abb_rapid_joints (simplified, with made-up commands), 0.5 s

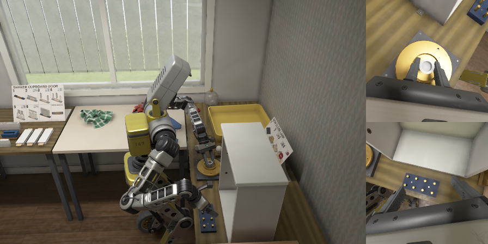R joints -50 23 81 138 -91 92 -31, 187 -437 161, 55 15 -82, 26 -97 0, 110. L joints 65 31 -92 121 -127 53 17, 329 -53 64, 13 -58 -80, -98 -22 0, 32. Torso joints 349. Base. Camera -136 -1310 1231, 20 81 -55, 97 -24 -1
T_ROB_R: MoveAbsJ [-49.7,22.8,80.7,137.8,-90.9,92.4,-31.0], v10, fine, tool0;
T_ROB_R: g_MoveTo 110.0;
T_ROB_L: MoveAbsJ [64.8,30.5,-92.2,121.1,-126.8,53.2,17.4], v10, fine, tool0;
T_ROB_L: g_MoveTo 32.4;
Set_torso [348.5];
Set_base [0.0,0.0,0.0];

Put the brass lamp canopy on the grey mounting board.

T_ROB_L: MoveAbsJ [63.2,30.5,-93.0,120.1,-128.5,52.1,17.0], v30, fine, tool0;
T_ROB_L: g_MoveTo 28.4;
Set_base [-0.2,0.0,0.0];
